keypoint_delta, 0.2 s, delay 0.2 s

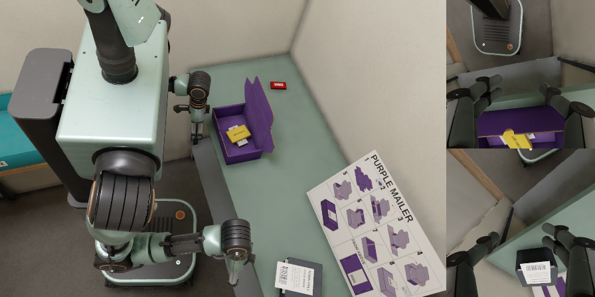R 150 1031 197, 17 98 -10, 35 4 94, 67, tips 0 -43 145, 12 41 146, -12 42 146. L 0 1075 705, -2 100 -4, -5 4 100, 56, tips 0 37 146, 12 -36 147, -12 -36 146. Base. Camera 1136, 8 86 50, 100 -10 0

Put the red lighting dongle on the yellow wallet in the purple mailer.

R500500501499500495502500503t500500500i500500500m500501499 L500500501500501504500500495i500500500m500500500 B500497488
